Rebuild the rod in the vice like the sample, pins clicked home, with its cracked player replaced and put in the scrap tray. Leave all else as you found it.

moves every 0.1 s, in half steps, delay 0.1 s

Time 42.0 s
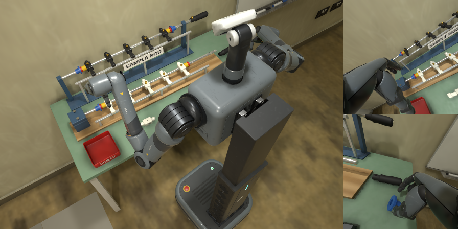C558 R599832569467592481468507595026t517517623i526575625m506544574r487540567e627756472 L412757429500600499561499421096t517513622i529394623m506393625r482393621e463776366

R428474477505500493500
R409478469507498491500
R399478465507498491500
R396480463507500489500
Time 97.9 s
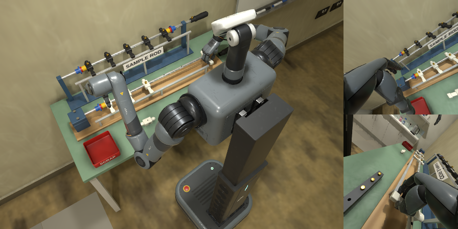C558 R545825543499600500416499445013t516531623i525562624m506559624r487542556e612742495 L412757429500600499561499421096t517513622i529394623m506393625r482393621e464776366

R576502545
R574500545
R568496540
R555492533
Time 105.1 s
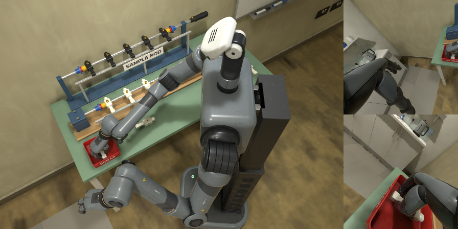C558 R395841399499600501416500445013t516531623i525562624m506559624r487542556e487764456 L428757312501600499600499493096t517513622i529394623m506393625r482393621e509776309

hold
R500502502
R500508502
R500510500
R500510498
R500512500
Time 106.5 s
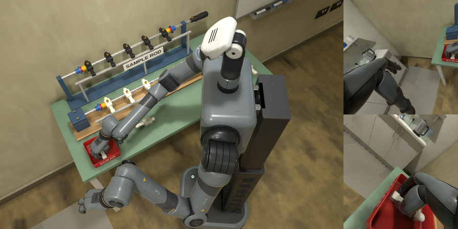C558 R395842399499600501416500446013t517531623i525562624m506559624r487542556e487764455 L428757312501600499600499493096t517513622i529394623m506393625r482393621e509776309

Rt500499500i500501500m500501500r500499500
Ri500501500r500499500
Rt500499500i500502500m500502500
Rt500499500i500502500m500502500
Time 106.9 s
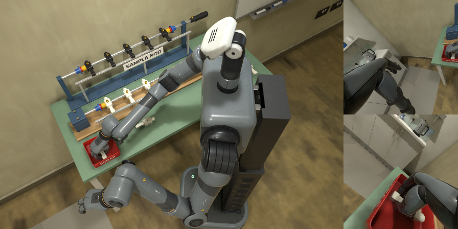C558 R394842399499600501416500445017t517529623i525564624m506560624r487542556e487764455 L428757312501600499600499493096t517513622i529394623m506393625r482393621e509776309

Rt500496500i500504500m500505500r500500501
Rm500506500r500499505
R502500500t500498500i500502500r500500506
Rr500500506
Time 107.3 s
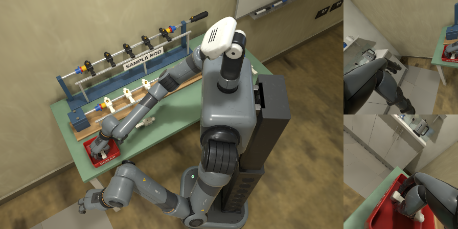C558 R394842399499600501416500446024t517526623i525568624m506565624r487541558e487764455 L428757312501600499600499493096t517513622i529394623m506393625r482393621e509776309

R500498500i500499500r500499505
R500480500r500499504
R500456500r500499503
R500430502
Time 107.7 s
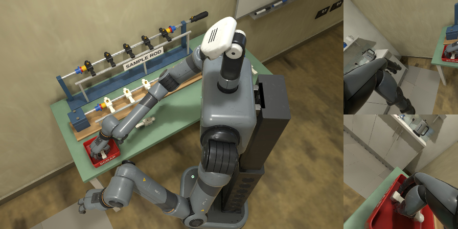C558 R395841399499600501416500446026t517525623i525567624m506567625r487540565e488764456 L428757312501600499600499493096t517513622i529394623m506393625r482393621e509776309

R500410500
R500400500
R500404500
R500422500
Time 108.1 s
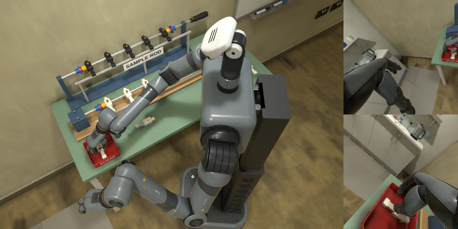C558 R395823399499600501416499446025t517525623i525567624m506567625r487540566e488762464 L428757312501600499600499493096t517513622i529394623m506393625r482393621e509776309

R500444498500500498500
R500472498
hold
hold
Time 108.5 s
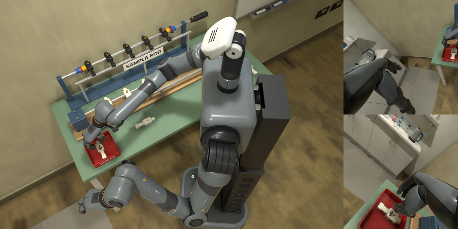C558 R395811399499600501416500445025t517525623i525567624m506567625r487540566e486759467 L428757312501600499600499493096t517513622i529394623m506393625r482393621e509776309

hold
hold
B500500495
B500500486
B500500474
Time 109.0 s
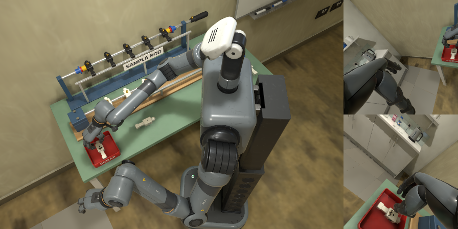C558 R395810400500600501416500446025t517525623i525567624m506567625r487540566e486759468 L427757313501600499600499492096t517513622i529394623m506393625r482393621e508776309

R501500504 L499500504 B500500462
R501500506 B500500452
B500500443
L501498504 B500500437
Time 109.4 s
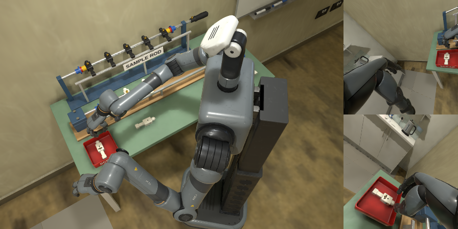C558 R398811419500600501410500457025t517525623i525567624m506567625r487540566e495759474 L419757328500600499598499480096t517513622i529394623m506393625r482393621e501776314

B500500431
R502498502 B500500426
B500500422
B500500419
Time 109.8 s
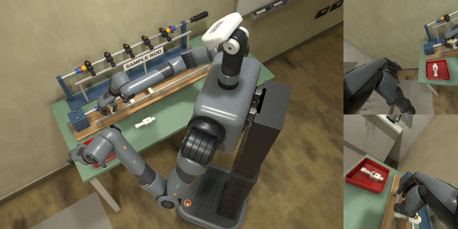C558 R408810450500600501403500476025t517525623i525567624m506567625r487540566e514759483 L409757357500600499592499460096t517513622i529394623m506393625r482393621e487776325

B500500418
R500500500 B500500421
B500500424
B500500428
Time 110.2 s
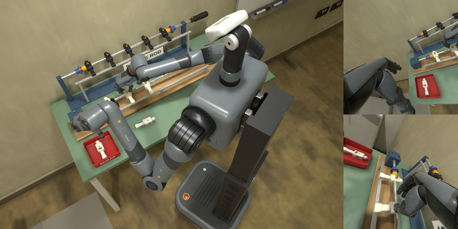C558 R426811483500600501400500500025t517525623i525567624m506567625r487540566e537759490 L406757392500600499580499440096t517513622i529394623m506393625r482393621e473776342

B500500433
B500500441
B500500449
R500500498 L500500498 B500500458
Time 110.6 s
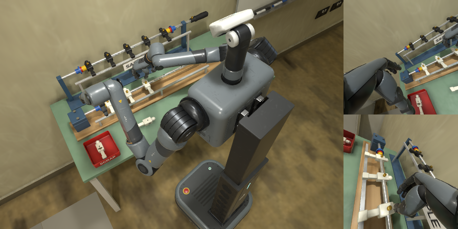C558 R447810505500600501402500519025t517525623i525567624m506567625r487540566e558759490 L410757420500600499567499425096t517513622i529394623m506393625r482393621e466776359

B500500469
R498500496 B500500480
L499500496 B500500492
R496498499 L498500496 B498500504
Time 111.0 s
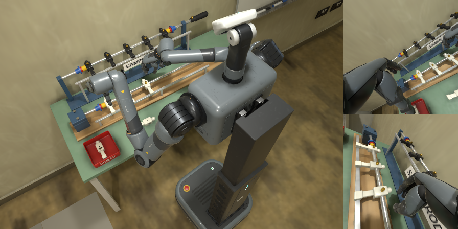C558 R457811513500600501404500527025t517525623i525567624m506567625r487540566e568759489 L413757432500600499560499420096t517513622i529394623m506393625r482393621e463776368

R498498498 L498500496 B494500516
B490500531
R501498494 B486499544
R499496494 L501498492 B482499555
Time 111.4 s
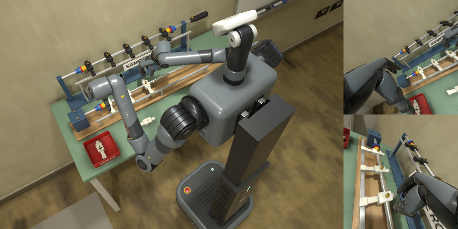C558 R452811505500600501402500522025t517525623i525567624m506567625r487540566e566759487 L412757421500600499565499424096t517513622i529394623m506393625r482393621e466776362

B478499561
R500498498 B475498568
B474498574
R502498498 L504498498 B473498577
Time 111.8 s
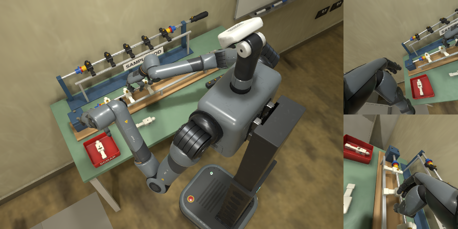C558 R437811476500600501400500502025t517525623i525567624m506567625r487540566e553759482 L415757386500600499578499438096t517513622i529394623m506393625r482393621e478776340

R502500498500498500500 B473498575
B474498574
R500500502 B475498570
B477498563
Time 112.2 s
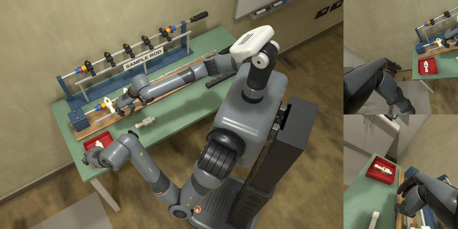C558 R428810439500600501402500479025t517525623i525567624m506567625r487540566e539759471 L427757346500600499590499457096t517513622i529394623m506393625r482393621e498776317

B480499554
R501500504 L501500504 B484499543
B488499532
B493499520
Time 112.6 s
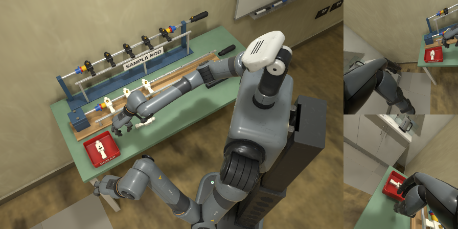C558 R427810414500600501407500464025t517525623i525567624m506567625r487540566e531759462 L441757322500600499596500471096t517513622i529394623m506393625r482393621e517776302

R499502504500502500500 L497500504
R499502506 L495500507
hold
hold
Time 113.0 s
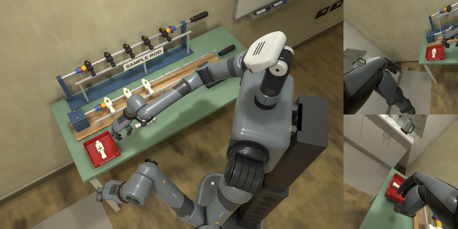C558 R427810411500600501407500463025t517525623i525567624m506567625r487540566e530759460 L442757319500600499596499473096t517513622i529394623m506393625r482393621e521776300

hold
hold
L502500498
hold
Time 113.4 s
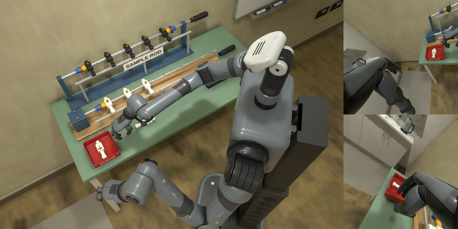C558 R427810411500600501407500463025t517525623i525567624m506567625r487540566e530759460 L442757319500600499596499473096t517513622i529394623m506393625r482393621e521776300

hold
hold
R502490504500502500500t500497500i500504500m500504500
R505480507500506500500
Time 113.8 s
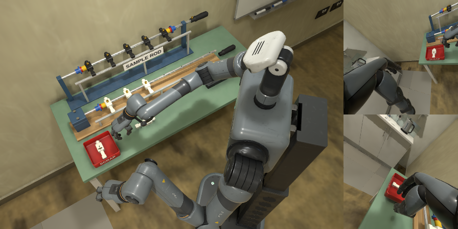C558 R427810411500600501407500463025t517525623i525567624m506567625r487540566e530759460 L442757319500600499596499473096t517513622i529394623m506393625r482393621e521776300

R510488515500514500500t500497500
R513502521500524500500
R518514528500530500500
R520518532500534500500
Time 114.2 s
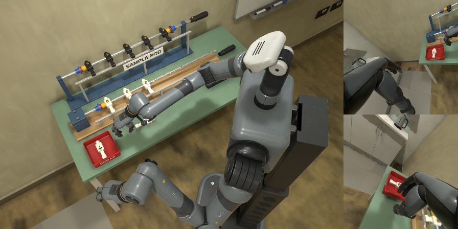C558 R429809415500600501403500476032t517522623i526571624m506571625r487540566e533760461 L442757319500600499596499473096t517513622i529394623m506393625r482393621e521776300

R520520534500536500500
R522520533500538500500
R522520533500538500500
R520520534500536500500
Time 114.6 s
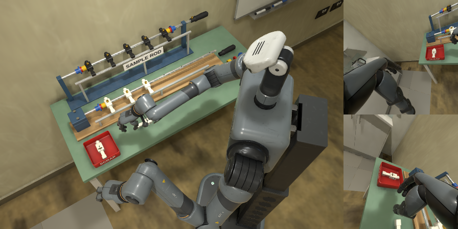C558 R434813422500600500400500503033t517522623i526571624m506571625r487540566e540766460 L442757319500600499596499473096t517513622i529394623m506393625r482393621e521776300

R521522536502536502500
R521522536502536502500
R521520536500536500500
R522520533500538500500
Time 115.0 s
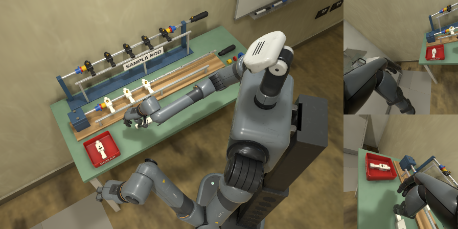C558 R438818430499600501405499530033t517522623i526571624m506571625r487540566e546770458 L442757319500600499596499473096t517513622i529394623m506393625r482393621e521776300

R522520533500538500500e515510492
R521520536500536500500
R521522536502536500500
R521522536500536500500
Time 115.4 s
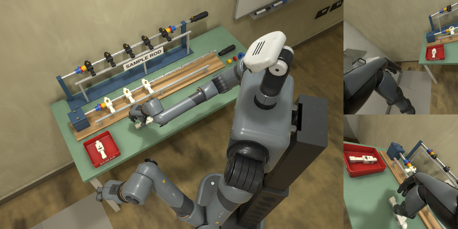C558 R443822438499600500417499555033t517522623i526571624m506571625r487540566e549772456 L442757319500600499596499473096t517513622i529394623m506393625r482393621e521776300

R520520534500536500500
R522520533500536500500
R520518534502536500500
R520518534502534500500
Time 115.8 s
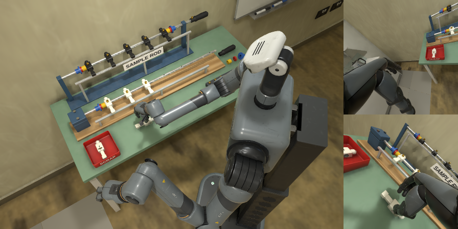C558 R448826445499600500435499576033t517522623i526571624m506571625r487540566e552775453 L442757319500600499596499473096t517513622i529394623m506393625r482393621e521776300

R515516526500528500500
R510512517500520500500
R505504509
hold
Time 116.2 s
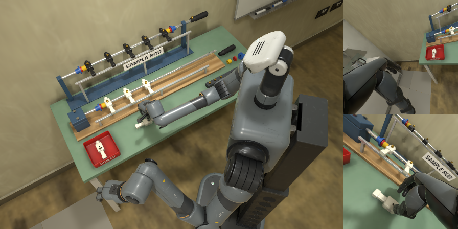C558 R451829450499600500450499587033t517522623i526571624m506571625r487540566e552776450 L442757319500600499596499473096t517513622i529394623m506393625r482393621e521776300

R500498500500500500500
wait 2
R481514490
R461530481
R453540476
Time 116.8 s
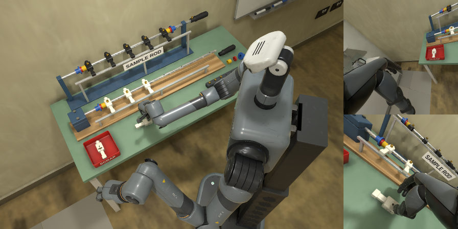C558 R449830450499600500450499587033t517522623i526571624m506571625r487540566e551775449 L442757319500600499596499473096t517513622i529394623m506393625r482393621e521776300

R453544478
R470544484500500500500
R489538493
R500524500
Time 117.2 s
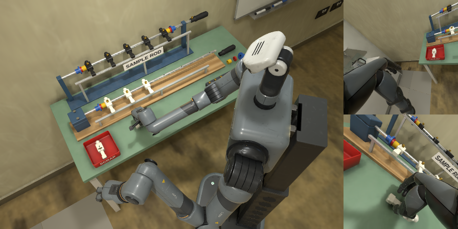C558 R440840445500600500450500587033t517522623i526571624m506571625r487540566e540773442 L442757319500600499596499473096t517513622i529394623m506393625r482393621e521776300

hold
hold
hold
R500502500t500503500i500498500m500497500
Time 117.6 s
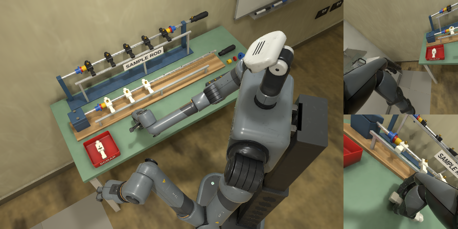C558 R440843445499600500450500587033t517522623i526571624m506571625r487540566e539772441 L442757319500600499596499473096t517513622i529394623m506393625r482393621e521776300

R500504500t500505500i500496500m500495500
Ri500496500m500495500
Rt500504500i500496500m500495500
Rt500503500i500496500m500495500
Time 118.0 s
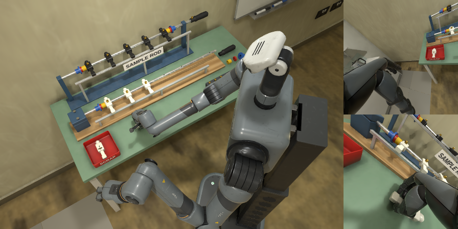C558 R440843445499600500450500587025t517526623i525568624m506567625r487540566e539772441 L442757319500600499596499473096t517513622i529394623m506393625r482393621e521776300

Rt500503500i500496500m500495500
Rt500503500i500496500m500495500
Rt500499500i500500501m500495500
Ri500501500m500495500
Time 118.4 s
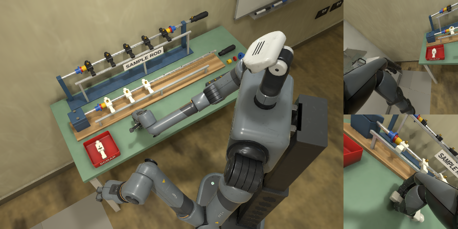C558 R440843445499600500450500587018t517529624i525564625m506561625r487540566e539772441 L442757319500600499596499473096t517513622i529394623m506393625r482393621e521776300

Rt501506499i500496499m500498499
Rt502520495i499490497m500494497r500500498
Rt503531489i499485495m500489494r500500497
Rt504532487i499484494m500486492
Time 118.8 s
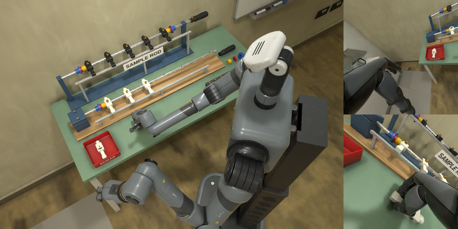C558 R440843445499600500450500587015t517529623i525563625m506559625r487540566e539772441 L442757319500600499596499473096t517513622i529394623m506393625r482393621e521776300

Rt504531487i499483494m500484492r500500497
Rr500500497
hold
R500496500r500500497
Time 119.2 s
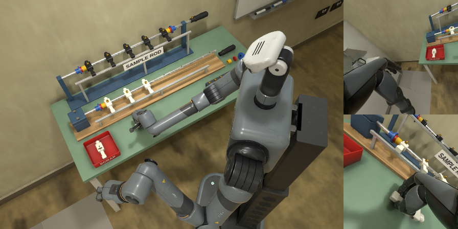C558 R440843445499600500450500587013t516531623i525563625m506559625r487540562e539772441 L442757319500600499596499473096t517513622i529394623m506393625r482393621e521776300

R500476500e502498516
R500450500e504496528
R500424500r500501498e508496529
R500404500e507496523
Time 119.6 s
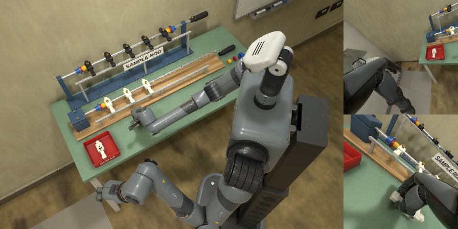C558 R440836445499600500450499587013t516531623i525563625m506559625r487540559e540772444 L442757319500600499596499473096t517513622i529394623m506393625r482393621e521776300

R500396500e503496520
R500400500r500501499
R500420500
R498442500
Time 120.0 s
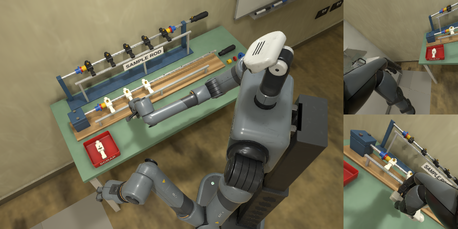C558 R440815445499600500450499587013t516531623i525563625m506559625r487542557e541771449 L442757319500600499596499473096t517513622i529394623m506393625r482393621e521776300

R498470502
hold
hold
hold
B500500499
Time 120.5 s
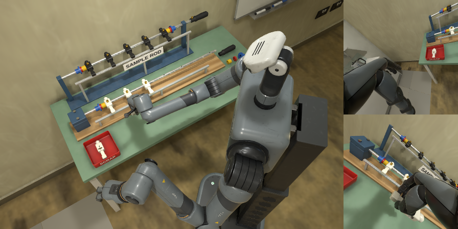C558 R440809445499600500450500587013t516531623i525563625m506559625r487542557e540771449 L442757319500600499596499473096t517513622i529394623m506393625r482393621e521776300

B502500493
B507500481
R500500502 B513500468
R499502506 B517499458
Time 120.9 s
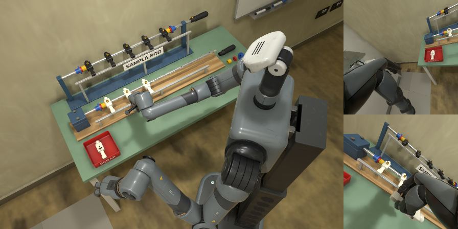C558 R442809451499600501454499589013t516531623i525563625m506559625r487542557e541771451 L439757325500600500595500469096t517513622i529394623m506393625r482393621e518776302

L493502509 B521499451
L497500506 B524499444
R502500502 B527499438
B528499434
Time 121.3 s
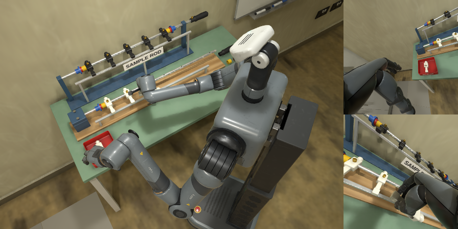C558 R450809479499600500471499596013t516531623i525563625m506559625r487542557e547771459 L423757356500600499588499452096t517513622i529394623m506393625r482393621e499776317

B528499433
B527499433
B526499436
B523499443
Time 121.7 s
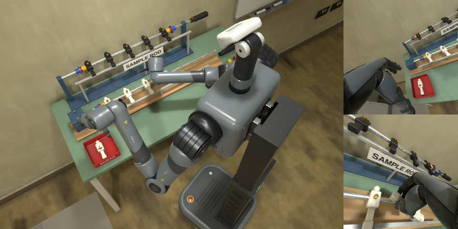C558 R465809509500600500493500600013t516531623i525563625m506559625r487542557e556771468 L412757395500600499575499434096t517513622i529394623m506393625r482393621e477776340

B519500451
B516500459
R499496496 B511500470
L501500496 B506500482
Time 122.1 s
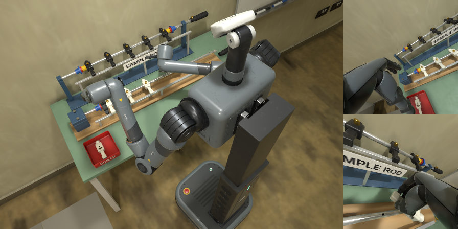C558 R479809527499600500507500600013t516531623i525563625m506559625r487542557e564771474 L410757421500600499565499424096t517513622i529394623m506393625r482393621e465776360

R499498496
R499498494 L501498492
hold
hold
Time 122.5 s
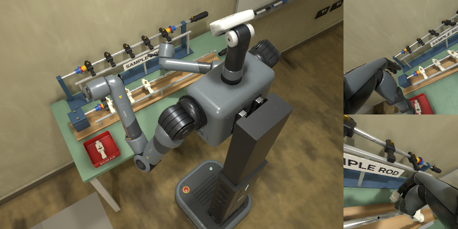C558 R480809528500600500509500600013t516531623i525563625m506559625r487542557e565771475 L410757423500600499564499423096t517513622i529394623m506393625r482393621e464776363

R500500502
hold
hold
hold
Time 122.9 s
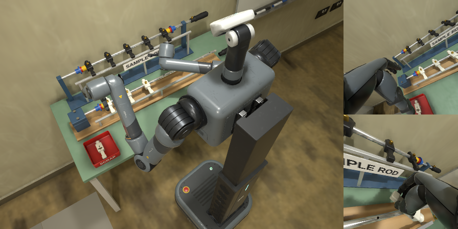C558 R481809528500600500509500600013t516531623i525563625m506559625r487542557e565771474 L410757424500600499564499423096t517513622i529394623m506393625r482393621e464776363

hold
hold
R504484501
R511468505500496500500
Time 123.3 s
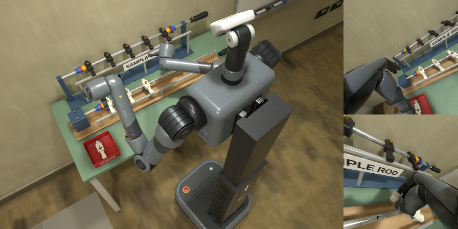C558 R481809528500600501509500600013t516531623i525563625m506559625r487542557e565771474 L410757424500600499564499423096t517513622i529394623m506393625r482393621e464776363

R521474507500486500500
R531490508500476500500
R542500513498468500500
R548506516498464500500
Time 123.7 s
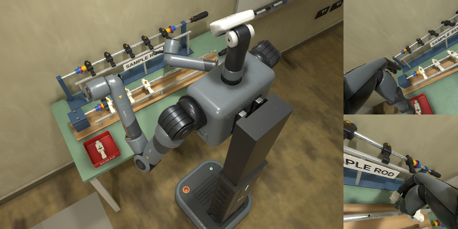C558 R486805530499600501496499600013t516531623i525563625m506559625r487542557e571771476 L410757424500600499564499423096t517513622i529394623m506393625r482393621e464776363

R553508517498464502500
R553510517498464502500
R553508517500462502500e580484510
R553508517500462502500e578478510
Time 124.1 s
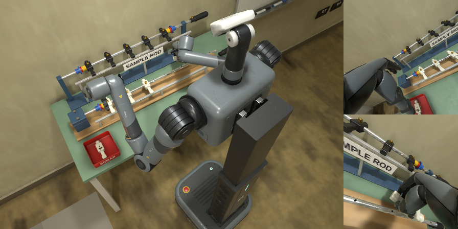C558 R497806534499600500469500595013t516531623i525563625m506559625r487542557e588771477 L410757424500600499564499423096t517513622i529394623m506393625r482393621e464776363

R553508517498462500500
R553508517498464500500
R553508519498464502500
R553508517498462502500
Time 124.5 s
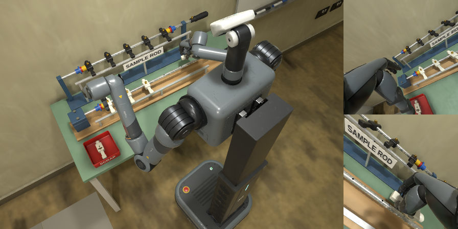C558 R508808537499600499443500583013t516531623i525563625m506559625r487542557e603765479 L410757424500600499564499423096t517513622i529394623m506393625r482393621e464776363

R553508517500462502500
R553508517500464502500
R553510519498464500500
R553510519498462500500
